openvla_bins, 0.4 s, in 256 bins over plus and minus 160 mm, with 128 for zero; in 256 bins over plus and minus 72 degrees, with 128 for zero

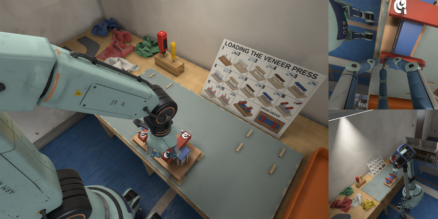R 1 145 610, 7 62 79, 87 -42 25, 24, tips 0 -20 147, 17 10 146, -17 10 147. Base. Camera 741, -7 -61 -79

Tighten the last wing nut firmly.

132 133 129 124 89 77 43 128 128 128 128 128 128 128 128 128 128 128 128
